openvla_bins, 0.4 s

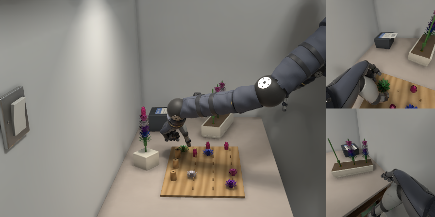R 466 -15 1786, -41 91 5, -49 -27 83, 96, tips 15 -12 123, 21 106 124, 4 106 125, -13 107 122, -28 104 102. L 72 121 1589, 39 77 51, 59 22 -78, 34, tips 15 -13 124, 15 -81 126, 6 -44 74, -10 -40 66, -21 -39 59. Camera 652, -5 -95 -30

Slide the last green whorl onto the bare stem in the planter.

128 128 128 128 128 128 255 128 128 128 128 128 128 128 128 128 128 128 128 128 128 128 128 137 131 128 128 128 90 128 128 128 128 128 128 128 128 128 128 128 128 128 128 128
